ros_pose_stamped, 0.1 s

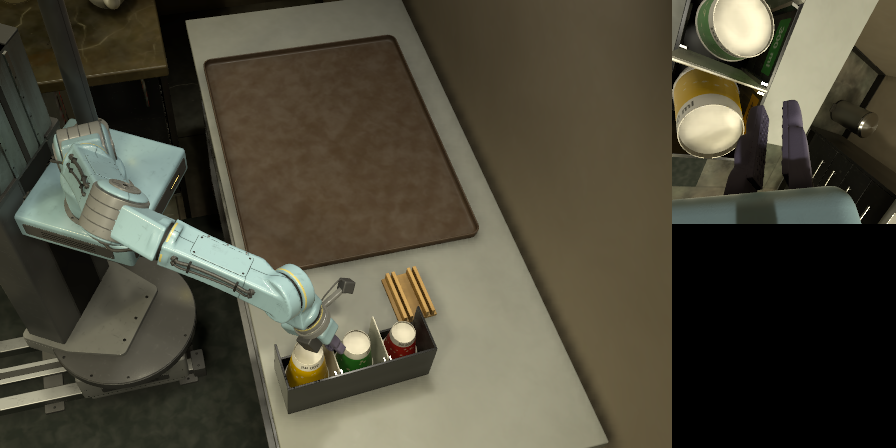R 715 -273 1033, 51 6 -86, 84 -24 48, 13. Base. Camera 831 -904 2335, -12 56 -82, 96 29 5
pose: {position: {x: 0.7153, y: -0.2733, z: 1.0330}, orientation: {x: 0.753, y: 0.602, z: 0.226, w: 0.139}}
gripper: {position: 0.0130}
base: {forward: 0.0000, left: 0.0000, turn_left: 0.000}

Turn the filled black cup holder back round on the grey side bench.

pose: {position: {x: 0.7190, y: -0.2804, z: 1.0272}, orientation: {x: 0.842, y: 0.480, z: 0.243, w: 0.050}}
